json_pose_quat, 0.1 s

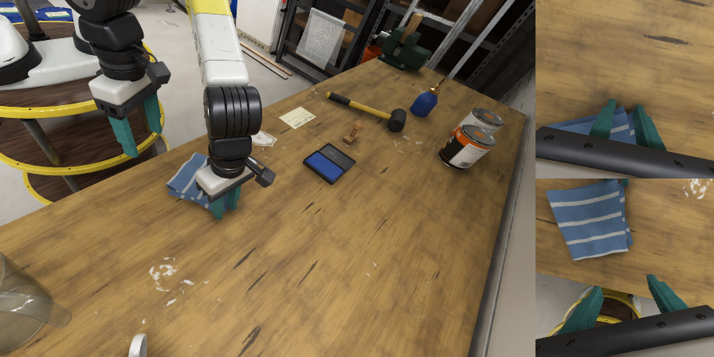R 582 -11 127, 0 0 -100, 46 -89 0, 72. L 771 54 19, 0 0 -100, -3 -100 0, 30. Camera 993 -156 494, -35 56 -75, 71 68 17
{"right": {"position": [0.582, -0.011, 0.127], "rotation": [0.001, -0.972, -0.235, 0.001], "gripper": 0.072}, "left": {"position": [0.771, 0.054, 0.019], "rotation": [0.001, 1.000, -0.015, 0.001], "gripper": 0.030}}

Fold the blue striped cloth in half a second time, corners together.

{"left": {"position": [0.770, 0.053, 0.013], "rotation": [0.002, 1.000, -0.014, 0.001]}}
